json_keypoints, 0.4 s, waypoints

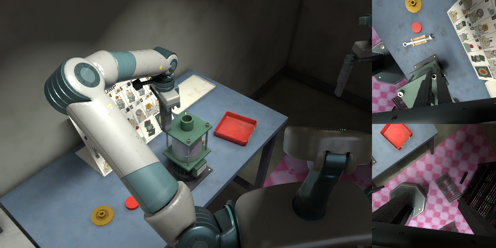R 455 -345 419, 1 0 -100, 0 -100 0, 128. L 538 266 269, 0 0 -100, 94 35 0, 12. Base. Camera -313 318 1088, 71 -10 -69, -14 -99 0
{"right": {"points": [454.0, -344.8, 538.6, 454.7, -270.8, 418.6, 454.7, -418.8, 418.7]}, "left": {"points": [538.1, 265.4, 389.3, 553.5, 271.1, 269.3, 523.4, 259.9, 269.3]}, "base": [0.0, 0.0, 0.000]}

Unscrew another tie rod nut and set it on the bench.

{"right": {"points": [454.2, -344.8, 538.5, 454.9, -270.9, 418.5, 454.8, -418.9, 418.6]}, "left": {"points": [537.8, 265.3, 387.8, 560.6, 273.2, 267.9, 516.2, 257.5, 267.7]}, "base": [-0.1, 0.0, 0.000]}
